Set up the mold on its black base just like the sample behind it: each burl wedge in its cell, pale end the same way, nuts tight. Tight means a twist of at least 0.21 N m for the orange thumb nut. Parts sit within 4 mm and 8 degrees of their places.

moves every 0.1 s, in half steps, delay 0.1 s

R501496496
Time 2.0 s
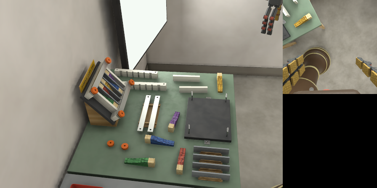C540 R634680571500600499557500582132e661534504

B502498503
B507494510
B514489519
B521484528
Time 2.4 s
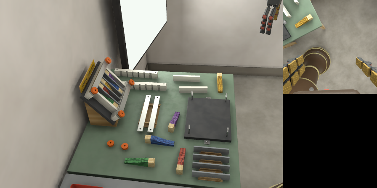C540 R630680572500600499554500584132e659534507

B528479537
B533475544
B537473550
R503496497 B540471553
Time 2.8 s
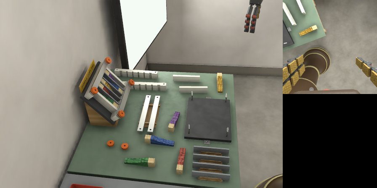C540 R609680580500600499543501590132e646534518

B542470554
B541470554
B539472551
B535474547
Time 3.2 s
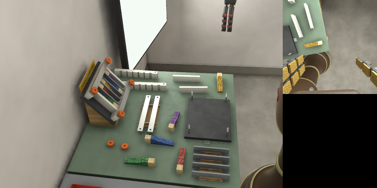C540 R582680586501600499529501596132e628534530

B530477540
B525482533
B518487524
B510492514
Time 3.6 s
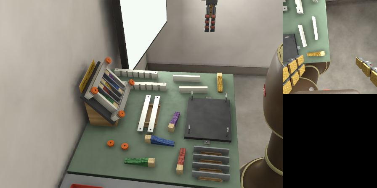C540 R564680587501600499519501598132e616533536

hold
hold
hold
hold
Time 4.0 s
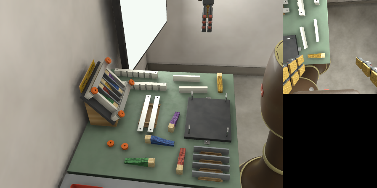C540 R564680587501600499518500598132e615533536

hold
R500500500
R503504497e497510501
R504516495e497522501
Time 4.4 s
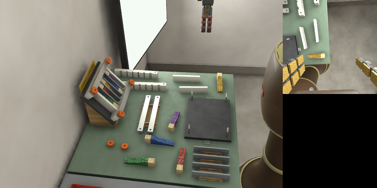C540 R563680588501600499519501598132e614534537

R504528495e496536500
R501540496e494546504
R501550498e491552507
R501550498e491550507
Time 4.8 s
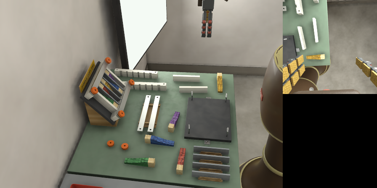C540 R563688587501600499519501598132e615540537

R501542498e494546504
R503536499e497544501
R503538497e497546501
R503540497e495546502
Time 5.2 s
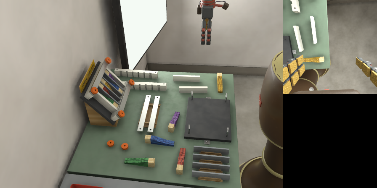C540 R563699587501600499519501598132e614552537

R501538498e495544502
R501536498e495544502
R501538498e495544502
R501536496e496544500
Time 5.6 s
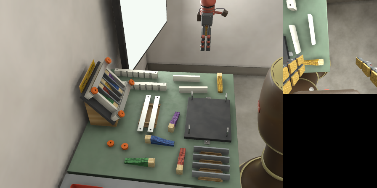C540 R563707587501600499519501598132e614559537

R501538496e495544502
R503536497e495544502
R503538499e495544502
R503536499e497544503
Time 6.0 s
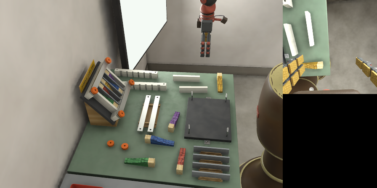C540 R563716587501600499519501598132e614569537

R501536498e495544502
R501532498e497540501
R501524498e501536498
R501512496e501524498
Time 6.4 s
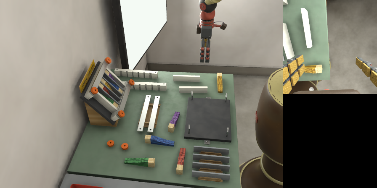C540 R563724587501600499519501598132e614577537

hold
hold
R503498499
hold
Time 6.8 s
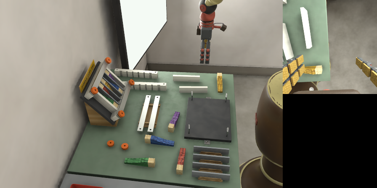C540 R563724587501600499519501598132e615578537

hold
R509488482
R520480465
R534478440500498500500
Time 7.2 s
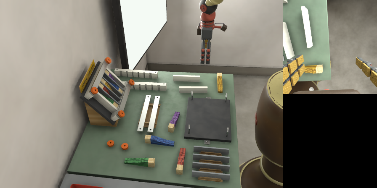C540 R565723584501600499518501598132e617576534

R546486419500496500500
R551502406
R550518403500496500500
R538552423
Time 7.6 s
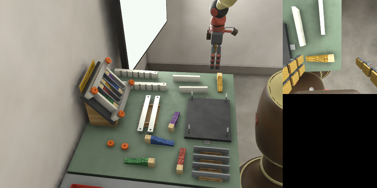C540 R575723566500600500516500599132e624571523

R526576450
R514572473498498499500
R509546488
R506518496
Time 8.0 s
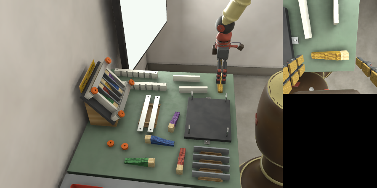C540 R578737559501600500515500599132e619576526

hold
hold
hold
hold
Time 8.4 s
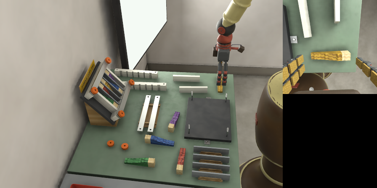C540 R579738559501600500515500599132e618576527

hold
hold
R501496498
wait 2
R503496499
hold
R503506499
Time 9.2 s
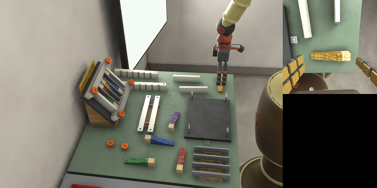C540 R579737559501600500515500599132e619576526

R503522499500498500500
R503538497
R503546497
R506544496
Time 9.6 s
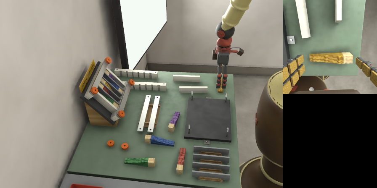C540 R579745558501600500514500599132e614580530

R503530497
R503514499
hold
R503498499
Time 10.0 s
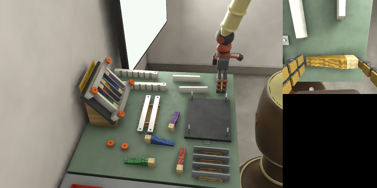C540 R579749558501600500514500599132e611583532

hold
R501498498500500500481
hold
hold
